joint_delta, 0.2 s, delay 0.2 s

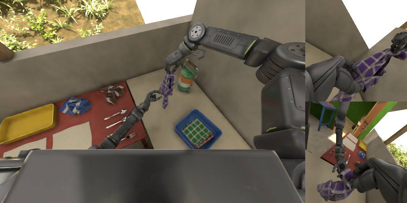R joints 92 35 -99 77 128 -66 -71, 544 -103 1174, 0 0 -100, -21 98 0, 1, tips 15 34 103, 20 47 105, 6 47 104, -9 36 47, -18 35 42. L joints 5 10 -35 80 -13 16 116, 495 -47 1020, 24 -97 7, -97 -24 1, 23, tips 13 -22 104, 20 -57 105, 5 -57 105, -8 -34 55, -18 -33 50. Torso joints 927. Base. Head 0 60. Camera 121 -1 1580, 50 0 -87, 0 -100 0

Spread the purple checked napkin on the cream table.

R500499500499500500500499t499511496i498493497m499495498r500500500l500500500 L466435533512484468442501t500500500i500501500m500500500r500500500l500500500 B500500500 E501500
